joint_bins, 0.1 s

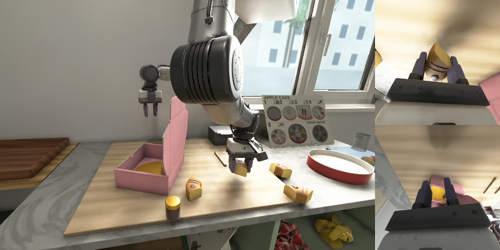R joints 27 -3 -61 73 22 -89 -86, 406 80 193, 0 0 -100, -59 -81 0, 30. L joints -9 26 -87 95 -8 -69 36, -15 75 59, 0 0 -100, 80 59 0, 46. Torso joints 716. Base. Camera -143 639 378, 51 -81 -29, -84 -54 3

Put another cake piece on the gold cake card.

128 128 128 128 128 128 128 80 128 136 128 139 128 125 126 116 128 128 128 128
